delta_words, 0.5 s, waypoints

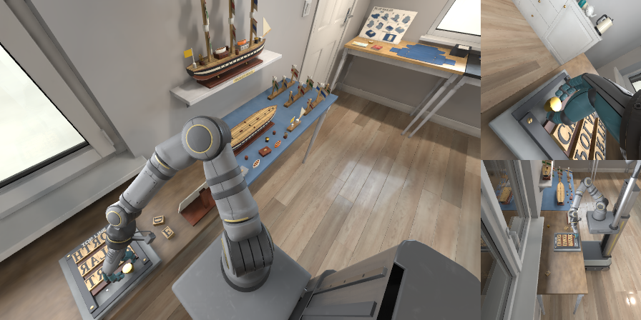R -351 641 110, 0 100 0, -52 0 -85, 34, tips 13 16 104, 20 62 105, 6 63 105. Base. Head -48 50. Camera 696, 0 76 65, 100 0 0

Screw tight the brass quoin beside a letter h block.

R down 2 away 1 ccw 72 close 4t500503500i500498500m500497500 E500500
